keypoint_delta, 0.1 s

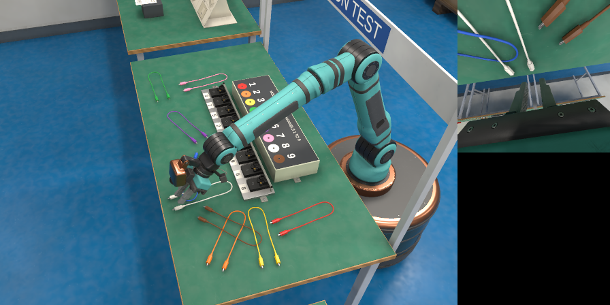R -163 1100 850, -60 76 -26, 40 0 -92, 24. Base. Camera 1962, 0 72 69, 100 0 0

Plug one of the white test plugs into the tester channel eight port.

R508539506477476489477475489 B500500500
